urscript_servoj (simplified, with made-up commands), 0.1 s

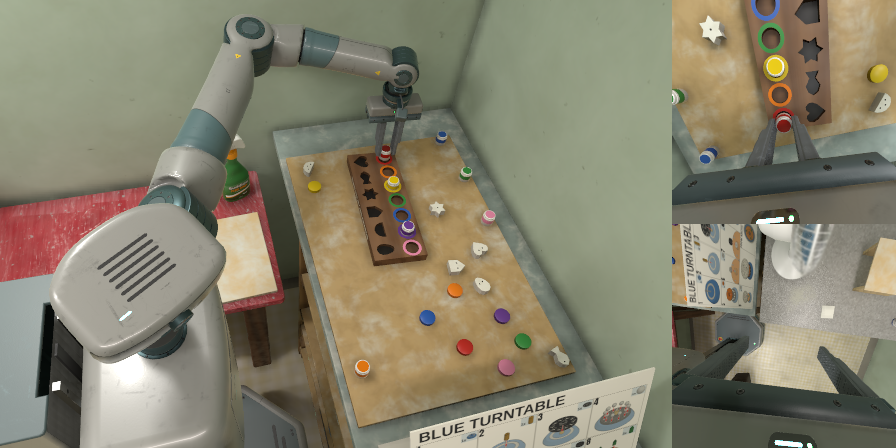R joints 14 134 11 97 138 -106 13, 344 -494 1341, 0 0 -100, 0 -100 0, 128. L joints 113 67 -122 86 -80 80 -79, 584 570 930, 0 0 -100, -100 7 0, 29. Torso joints 667. Base. Camera 167 -302 1888, 19 56 -81, 97 -24 6
right: servoj([0.2461, 2.3333, 0.1877, 1.6958, 2.4067, -1.8580, 0.2297])
right: rq_move(0)
left: servoj([1.9757, 1.1769, -2.1304, 1.4943, -1.4010, 1.4004, -1.3799])
left: rq_move(198)
set_torso([0.667])
set_base([0.000, 0.000, 0.0000])

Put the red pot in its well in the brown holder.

left: servoj([1.9657, 1.1748, -2.1308, 1.4914, -1.4023, 1.3904, -1.3806])
left: rq_move(207)
set_base([0.000, 0.000, -0.0001])
